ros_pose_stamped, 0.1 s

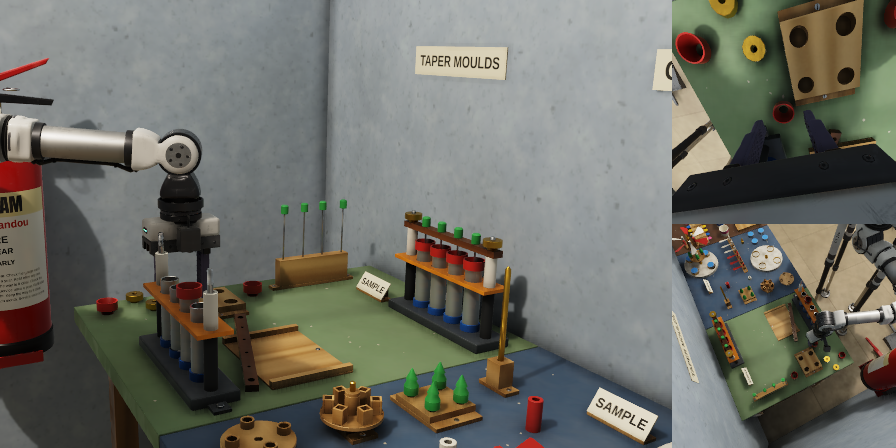R 692 30 858, 0 0 -100, 85 -52 0, 54. Base. Camera -181 -710 1237, 86 46 -23, 48 -88 3
pose: {position: {x: 0.6921, y: 0.0297, z: 0.8580}, orientation: {x: -0.872, y: -0.490, z: -0.001, w: 0.001}}
gripper: {position: 0.0540}
base: {forward: 0.0000, left: 0.0000, turn_left: 0.000}

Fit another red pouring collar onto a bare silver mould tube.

pose: {position: {x: 0.6921, y: 0.0297, z: 0.8527}, orientation: {x: -0.872, y: -0.490, z: -0.001, w: 0.001}}
